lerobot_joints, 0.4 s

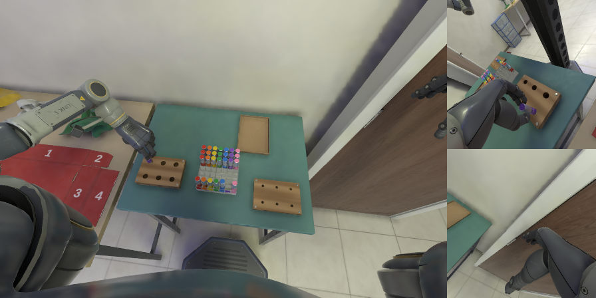R joints 81 75 -54 100 73 -91 8, 451 -419 1211, 0 0 -100, 100 0 0, 96, tips 15 -12 123, 21 106 124, 4 106 125, -13 107 122, -28 104 102. L joints 65 76 -105 70 -64 84 67, 406 326 950, 0 0 -100, 41 91 0, 22, tips 15 -28 124, 24 -65 126, 6 -65 125, -10 -40 66, -21 -39 59. Torso joints 700. Base. Head 7 59. Camera 101 8 1545, 51 6 -86, 12 -99 0
{"right_j1.pos": 81.4, "right_j2.pos": 75.4, "right_j3.pos": -53.6, "right_j4.pos": 100.2, "right_j5.pos": 73.3, "right_j6.pos": -91.0, "right_j7.pos": 8.3, "right_grip.pos": 100, "right_thumb_x.pos": 14.9, "right_thumb_y.pos": -12.0, "right_thumb_z.pos": 123.1, "right_index_x.pos": 21.1, "right_index_y.pos": 105.6, "right_index_z.pos": 124.2, "right_middle_x.pos": 3.9, "right_middle_y.pos": 106.3, "right_middle_z.pos": 125.3, "right_ring_x.pos": -12.5, "right_ring_y.pos": 106.7, "right_ring_z.pos": 121.6, "right_little_x.pos": -28.1, "right_little_y.pos": 104.4, "right_little_z.pos": 102.2, "left_j1.pos": 65.3, "left_j2.pos": 75.6, "left_j3.pos": -104.8, "left_j4.pos": 70.2, "left_j5.pos": -63.7, "left_j6.pos": 84.4, "left_j7.pos": 66.5, "left_grip.pos": 23, "left_thumb_x.pos": 15.4, "left_thumb_y.pos": -28.5, "left_thumb_z.pos": 124.3, "left_index_x.pos": 24.0, "left_index_y.pos": -65.3, "left_index_z.pos": 125.6, "left_middle_x.pos": 6.1, "left_middle_y.pos": -65.1, "left_middle_z.pos": 125.2, "left_ring_x.pos": -10.2, "left_ring_y.pos": -40.0, "left_ring_z.pos": 66.0, "left_little_x.pos": -21.2, "left_little_y.pos": -39.2, "left_little_z.pos": 59.4, "t1.pos": 699.8, "forward.pos": 0.0, "left.pos": 0.0, "turn_left.pos": 0.0, "pan.pos": 6.8, "tilt.pos": 58.9}

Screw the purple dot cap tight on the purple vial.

{"right_j1.pos": 81.3, "right_j2.pos": 75.4, "right_j3.pos": -53.7, "right_j4.pos": 100.1, "right_j5.pos": 73.2, "right_j6.pos": -90.9, "right_j7.pos": 8.2, "right_grip.pos": 100, "right_thumb_x.pos": 14.9, "right_thumb_y.pos": -12.0, "right_thumb_z.pos": 123.1, "right_index_x.pos": 21.1, "right_index_y.pos": 105.6, "right_index_z.pos": 124.3, "right_middle_x.pos": 3.9, "right_middle_y.pos": 106.3, "right_middle_z.pos": 125.3, "right_ring_x.pos": -12.6, "right_ring_y.pos": 106.7, "right_ring_z.pos": 121.6, "right_little_x.pos": -28.2, "right_little_y.pos": 104.3, "right_little_z.pos": 102.2, "left_j1.pos": 85.7, "left_j2.pos": 75.8, "left_j3.pos": -110.4, "left_j4.pos": 91.1, "left_j5.pos": -69.3, "left_j6.pos": 50.6, "left_j7.pos": 111.8, "left_grip.pos": 12, "left_thumb_x.pos": 15.4, "left_thumb_y.pos": -33.5, "left_thumb_z.pos": 124.3, "left_index_x.pos": 24.0, "left_index_y.pos": -59.3, "left_index_z.pos": 125.6, "left_middle_x.pos": 6.1, "left_middle_y.pos": -60.1, "left_middle_z.pos": 125.2, "left_ring_x.pos": -10.3, "left_ring_y.pos": -40.2, "left_ring_z.pos": 65.5, "left_little_x.pos": -21.7, "left_little_y.pos": -39.4, "left_little_z.pos": 58.8, "t1.pos": 699.8, "forward.pos": 0.0, "left.pos": 0.1, "turn_left.pos": 0.0, "pan.pos": 6.7, "tilt.pos": 58.9}
